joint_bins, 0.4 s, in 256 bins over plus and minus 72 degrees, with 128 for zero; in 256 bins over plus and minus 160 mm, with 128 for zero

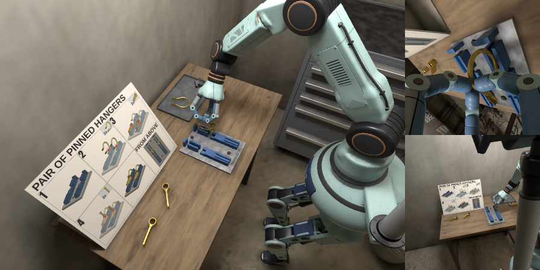R joints 28 33 102 50 59 101, 467 -87 88, 17 59 -79, -93 -17 -32, 5, tips 0 -9 132, 10 6 132, -9 5 132. Torso joints 255. Base. Camera 343 540 861, 12 -59 -80, -98 -20 1

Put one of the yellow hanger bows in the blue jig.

128 132 129 130 125 124 0 128 128 128 128 128 128 128 128 128 128 128 128 128
